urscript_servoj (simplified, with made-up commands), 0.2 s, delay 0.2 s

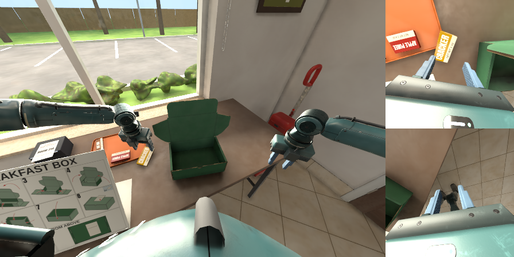R joints 81 64 -92 109 83 -81 65, 423 -301 132, 0 1 -100, -33 -94 -1, 40. L joints 100 53 -120 105 83 -61 53, 471 264 111, 15 -1 -99, -1 -100 1, 66. Torso joints 415. Base. Head 5 42. Camera 113 7 570, 74 6 -67, 8 -100 0
right: servoj([1.4107, 1.1232, -1.6032, 1.9038, 1.4503, -1.4204, 1.1275])
right: rq_move(162)
left: servoj([1.7439, 0.9224, -2.0996, 1.8332, 1.4488, -1.0700, 0.9224])
left: rq_move(101)
set_torso([0.415])
set_base([0.000, 0.000, 0.0000])
set_head([0.0848, 0.7326])

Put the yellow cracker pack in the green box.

right: servoj([1.4093, 1.1239, -1.6038, 1.9038, 1.4495, -1.4186, 1.1270])
left: servoj([1.6292, 0.8681, -2.1188, 1.6501, 1.4508, -0.9328, 0.7001])
left: rq_move(74)
